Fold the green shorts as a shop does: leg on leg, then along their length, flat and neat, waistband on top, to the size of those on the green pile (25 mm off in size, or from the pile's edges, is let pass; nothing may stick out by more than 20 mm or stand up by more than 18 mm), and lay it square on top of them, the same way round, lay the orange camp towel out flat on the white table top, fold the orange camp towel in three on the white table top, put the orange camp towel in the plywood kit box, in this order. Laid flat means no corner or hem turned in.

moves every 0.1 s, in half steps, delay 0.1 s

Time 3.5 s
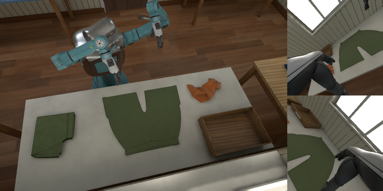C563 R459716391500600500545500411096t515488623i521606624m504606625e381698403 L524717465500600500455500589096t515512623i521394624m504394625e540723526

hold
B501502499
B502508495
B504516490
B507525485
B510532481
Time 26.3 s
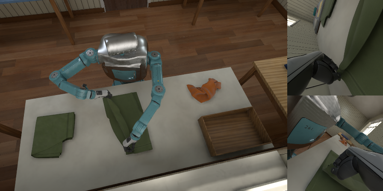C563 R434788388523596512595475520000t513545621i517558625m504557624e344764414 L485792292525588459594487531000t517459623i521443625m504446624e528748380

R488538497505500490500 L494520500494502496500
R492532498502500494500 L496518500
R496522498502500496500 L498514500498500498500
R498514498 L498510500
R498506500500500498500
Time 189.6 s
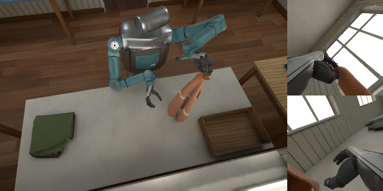C563 R528772371567534434429500429059t515510625i521584625m504584625e449786419 L576664361526524407494597524000t517457623i526442626m503444625e616676463

hold
hold
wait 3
Re497492490
Re492472468
Re491456451
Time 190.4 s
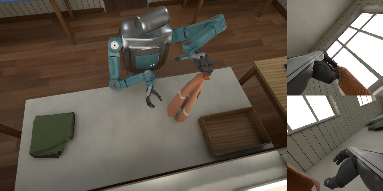C563 R529772371567534434429500429059t515510625i521584625m504584625e449785418 L576664361526524407494597524000t517457623i526442626m503444625e616676463

Re491446447
R502500500e495444450
Re499442452
R500500500e500442456
Re500456470
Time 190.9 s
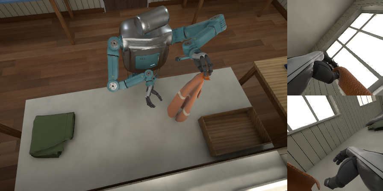C563 R529772371567534434429500429059t515510625i521584625m504584625e447772405 L576664361526524407494597524000t517457623i526442626m503444625e616676463

hold
hold
hold
hold
R506500500498498504500
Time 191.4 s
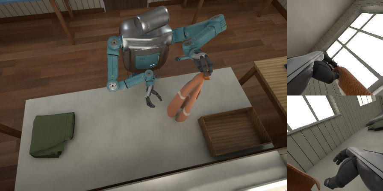C563 R529772371567534434429500429059t515510625i521584625m504584625e447766402 L576664361526524407494597524000t517457623i526442626m503444625e616676463

R512502501497498510500i500499500e512508505
R522504501497498514500e522516509 L500500500
R528506500497498516500e527520512
R532508498497496518500m500499500e531518514
R534508494495496520500t500501500e531516514
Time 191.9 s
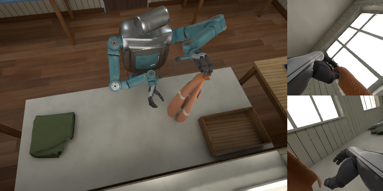C563 R533773371564540434431491428058t515510625i521583625m504584625e451769403 L576664361526525407494597524000t517457623i526442626m503444625e616676463

R534510492495496520500t500503500i500497500e529516516
R533512490495496518500t500501500i500499500m500499500e527514514
R529512486497496518500t500503500i500497500m500498500e524506507
R529514484497496516500t500500499i500501500m500499500e524496501
R527514479497498512500
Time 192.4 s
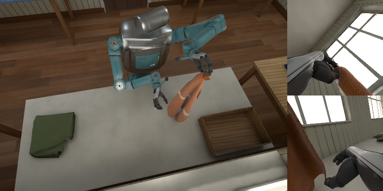C563 R542777368559548435437477426054t515512625i521581625m504582625e459772406 L576664361526525407494597524000t517457623i526442626m503444625e615676463

R527516477498498506500t500499500
R523518473
R521518473
R515514477
R511510485
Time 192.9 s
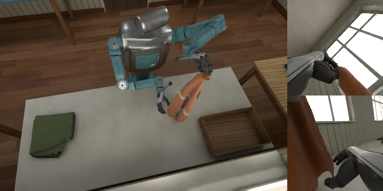C563 R548781361557550435438473426056t515511625i521582625m504582625e464771407 L576664361526525407494597524000t517457623i526442626m503444625e615676463

R504504492
R500502498500500502500
R500500500
R500500500
hold
Rt500505500i500495500m500495500
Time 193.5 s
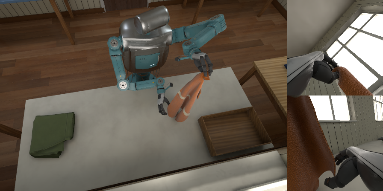C563 R549782360557550435439473426056t515511625i521582625m504582625e466771407 L576664361526524407494597524000t517457623i526442626m503444625e615676463

hold
Rt500505500i500495500m500495500
Rt500504500i500495500m500495500
Rt500504500i500495500m500495500
Rt500504500i500495500m500495500
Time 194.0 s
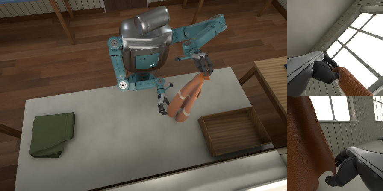C563 R549782360557550435439473426043t515517625i521575625m504575625e466771407 L576664361526524407494597524000t517457623i526442626m503444625e616676463

Rt500504500i500495500m500495500
Rt500505500i500495500m500495500
Rt500505500i500495500m500495500
Rt500505500i500495500m500495500
Rt500505500i500495500m500495500
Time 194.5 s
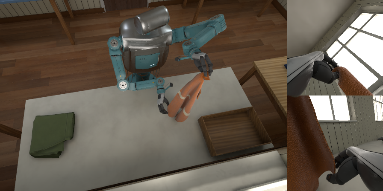C563 R549782360557550435439473426029t515524625i521568625m504567625e466771407 L576664361526524407494597524000t517457623i526442626m503444625e616676463

Rt500505500i500495500m500495500
Rt500505500i500495500m500495500
Rt500505500i500495500m500495500
Rt500505500i500495500m500495500
Rt500506500i500495500m500494500
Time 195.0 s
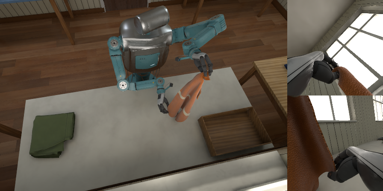C563 R549782360557550435439473426014t516531625i521560625m504560626e466771407 L576664361526524407494597524000t517457623i526442626m503444625e616676463

Rt500506500i500495500m500494500
Rt499506500i500494500m500494500
Rt499506500i500494500m500494500
Rt500506500i500494500m500494500
Rt500508499i500493498m500494499
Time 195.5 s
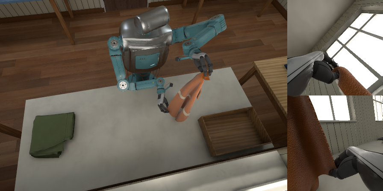C563 R549782360557550435439473426001t515537625i521554626m504552626e466771407 L576664361526524407494597524000t517457623i526442626m503444625e616676463

Rt500507499i499496499m500497499
Rt501519494i498489496m501493496
Rt503531487i498482492m501489494
Rt504537482i497476488m501486492
hold
hold
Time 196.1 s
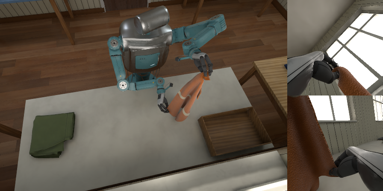C563 R549782360557550435439473426000t515539626i521551626m505551627e466771407 L576664361526524407494597524000t517457623i526442626m503444625e616676463

hold
hold
Rm497486492
hold
hold
Ri496477489
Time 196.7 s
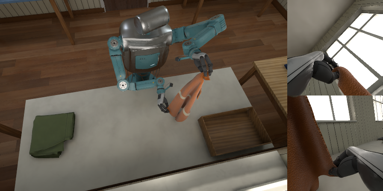C563 R549782360557550435439473426000t516539626i522551626m505551627e466771407 L576664361526524407494597524000t517457623i526442626m503444625e616676463

hold
hold
hold
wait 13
R494498500 L500502500
R488498497500498502500 L502504500500502500500
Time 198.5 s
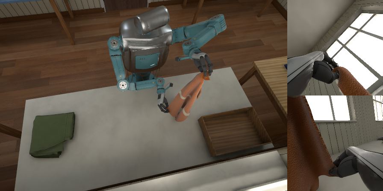C563 R549782360557550435439473426000t516539626i522550626m504551627e466771407 L576664361526524407494597524000t517457623i526442626m503444625e616676463

R482498495498496506500e479492489 L504506502
R480496495496496506500e477490487 L506506502502502500500
R476496495496496506500 L506510502504504500500
R474496495496494508500 L508512500504504500500
R472498492495494510500 L512514501504504502500
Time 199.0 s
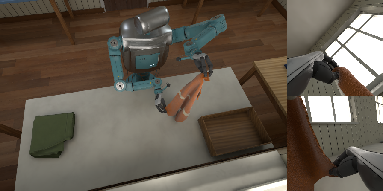C563 R544781358557551435443468425000t516539626i522550626m504551627e460770405 L578666362523526406494596526000t517457623i526442626m503444625e617677464

R470498490495494510500 L512516503504506502500
R466496490495494510500 L514520503504508500500
R462494490495492512500 L516522503506508500500
R461492488493492512500e451480487 L518524501508508500500
R457490486493492512500e449476487 L518526501508508500500
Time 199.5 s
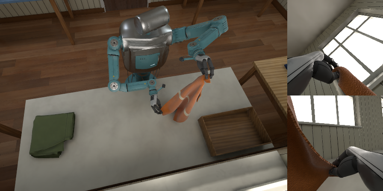C563 R535781356556554437451459423000t516539626i522550626m504550627e450768403 L581671362518531407495595531000t517457623i526442626m503444625e622680467

R455488484493492514500e444476491 L518526501508508500500
R451484483493492514500e440474493 L518526499508510502500
R447478483493490514500e436470495 L518526499508510502500
R443474481493490516500e432466498 L518528499508510500500
R441468479493490516500e430460502 L516526499508508500500
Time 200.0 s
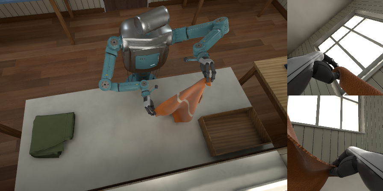C563 R522776352554556437463449422000t516539625i522550626m504550626e435761400 L586679362510538408497593538000t517457623i526442626m503444625e627686471

R439460479493490514500e430456504 L514524497508508500500
R439456479491490514500e429452508 L512524497508510500500
R439452477491490516500 L514526495508510502500
R439446477491490516500 L512526497508510502500
R439440477493490516500 L510526495510510501500
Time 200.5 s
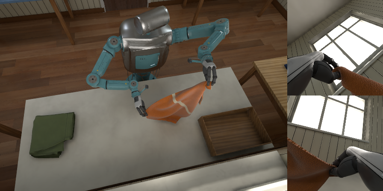C563 R506765346551559438478439424000t515539625i522550626m504550626e416749402 L589686361502544410500590544000t517457623i526442626m503444625e631690474

R441436477493490516500 L508522494510508501500
R445434477491490516500e444444527 L508522494508508500500
R449434475491490516500 L506524492506506500500
R453434473493490516500 L507524488506504500500
R457432472493490516500 L505522482506504500500
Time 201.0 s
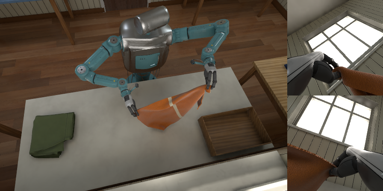C563 R491748340548562438494432427000t515540625i522550626m504550626e401736409 L591693359495551414503586551000t517458623i525442626m503445625e633693475

R462432470493490516500 L505522480506502500500
R468436466491490514500 L507524476506502498500
R474438463491490514500 L510522472506502498500
R480442459493490514500e502460500 L508522470506502500500
R484444457493492514500 L508522468506502500500
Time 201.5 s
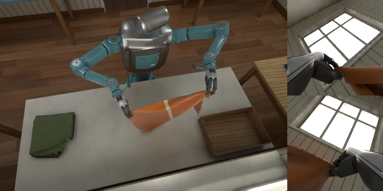C563 R483732331545564438510427432000t515540625i522550626m504550626e395726413 L592699353494556417504583556000t517458623i525442626m503445625e632693471

R488450457493492514500 L510522464506504498500
R492456456493492514500 L510522460506504498500
R495460454493492512500 L510520457506502500500
R499464452493492510500 L510520457506502500500
R501468452495494510500 L512520455506502500500t502473486
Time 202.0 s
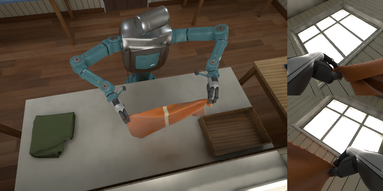C563 R480720319542566438524426437000t515540625i522550626m504550626e398717411 L595705343492560421506580560000t517458623i525442626m503445625e629694463

R503472452495494510500 L512520455506502500500
R505476454496494508500 L510518457506502498500
R504480456496496508500 L508516458504502498500
R504484460496496508500e537456490 L508514462504502500500
R504488464e538452492 L508512466504502500500
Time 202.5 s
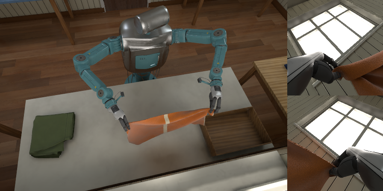C563 R481713307540567438533426442000t515540625i522550626m504550626e407708406 L598710332491564424508577564000t517458623i525442626m503445625e625694454

R504490470498498504500e536462492 L508510472
R503496474e534470492 L505508476502500500500
R503500478 L505506478502500500500
R503502484 L503504482
R503504488 L505504488
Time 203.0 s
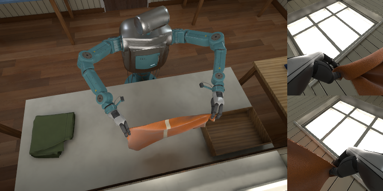C563 R482712300540567437535426443000t515540625i522550626m504550626e416698404 L599712325490566426509575566000t517458623i525442626m503445625e620696447

R502502492 L502502492
hold
hold
L500500500502500500500
hold
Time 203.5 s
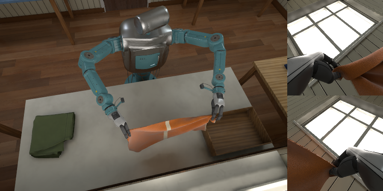C563 R482712298540567437535426443000t515540625i522550626m504550626e418697404 L599713323490566426509575566000t517458623i525442626m503445625e619696445

hold
hold
R500500500
hold
L502500502
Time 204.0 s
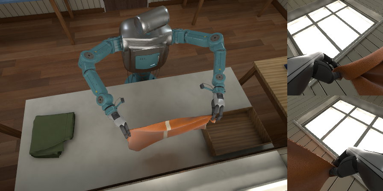C563 R482712298540567437535426443000t515540625i522550626m504550626e418697404 L600713323490567426509574566000t517458623i525442626m503445625e619696445

hold
hold
hold
hold
hold
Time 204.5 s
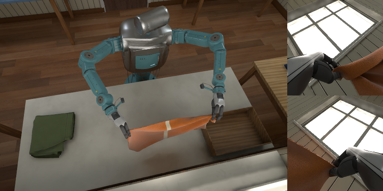C563 R482712298540567437535426443000t515540625i522550626m504550626e418697404 L600713324490567426509574566000t517458623i525442626m503445625e619696446

hold
hold
hold
hold
hold
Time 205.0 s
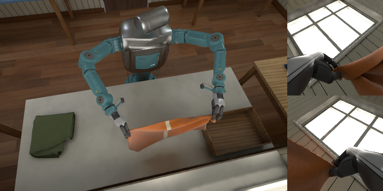C563 R482712298540567437535426443000t515540625i522550626m504550626e418697404 L600713324490567426509574566000t517458623i525442626m503445625e619696446

hold
hold
hold
hold
hold
hold
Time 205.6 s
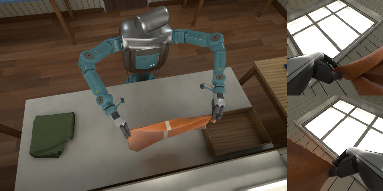C563 R482712298540567437535426443000t515540625i522550626m504550626e418697404 L600713324490567426509574566000t517458623i525442626m503445625e619696446

hold
L500504500
R500502502 L500508500
R500506502 L500512502
R498510504 L500516504
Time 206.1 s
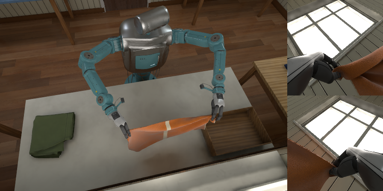C563 R482713298540567437535426443000t515540625i522550626m504550626e418697404 L600714324490567426508574566000t517458623i525442626m503445625e619696446

R498512506500498502500 L498522506502502498500
R498514508500496502500 L498528506502504498500
R497514510 L498532508504504498500
R495520510502496502500 L497540510506506498500
R493524514502494502500 L495544512506506496500
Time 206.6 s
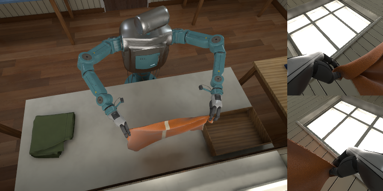C563 R482716300540567438537426444000t515540625i522550626m504550626e415700404 L599721325489569428511573568000t517458623i525442626m503445625e622700446

R495528518502492502500 L497546514508506496500
R493534524502494502500 L497550520508506496500
R492538528502494502500 L495550522508508498500
R492546534502492502500 L493552526508508498500
R492548538504492502500 L492552530510508497500
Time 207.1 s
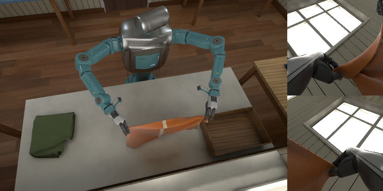C563 R480725306542569442542428445000t515540625i522550626m504550626e410704406 L598734330487574434517568572000t517458623i525442626m503445625e625704448

R490552543504492502500 L492554534510508495500
R489554547502492502500 L492552538510508497500
R489558551502490502500 L492552540510510497500
R487558553504490502500 L492552542510510497500
R489558557504490502500 L490552543512510497500
